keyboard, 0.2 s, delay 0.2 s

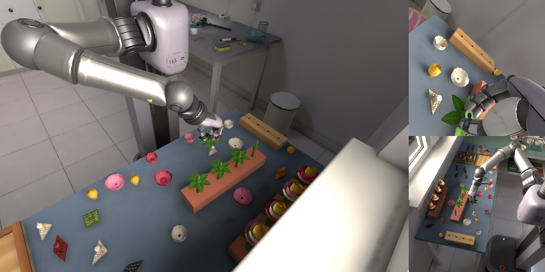R 39 434 437, 0 100 0, 92 0 39, 8, tips 12 28 105, 20 49 105, 5 49 105, -8 34 53. Base. Camera 549, 4 70 71, 100 -6 0

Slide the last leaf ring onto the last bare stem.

> d44 r10 s1 x8
